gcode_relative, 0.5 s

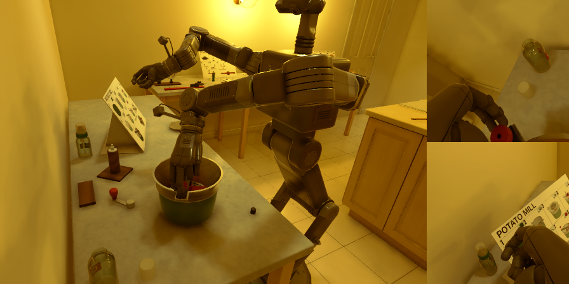R 526 -296 333, 74 20 -64, 25 -97 0, 27, tips 16 17 106, 16 76 107, 6 44 74, -10 40 66, -22 39 60. L 516 168 180, -1 1 -100, -59 -81 0, 22, tips 15 -28 124, 24 -64 125, 6 -65 125, -10 -43 56, -22 -42 51. Base. Camera 722 721 584, -43 -80 -43, -89 45 5

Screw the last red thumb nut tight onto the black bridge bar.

T1 G91 G1 X0.0 Y0.0 Z0.0 A0.0 B0.0 C0.0 S27.6
T2 G91 G1 X0.2 Y0.2 Z-2.0 A0.0 B0.0 C0.0 S6.2
T2 M100 (thumb) 0.0 -5.4 -2.5
T2 M100 (index) -0.8 2.2 -0.6
T2 M100 (middle) 0.1 2.6 -1.1
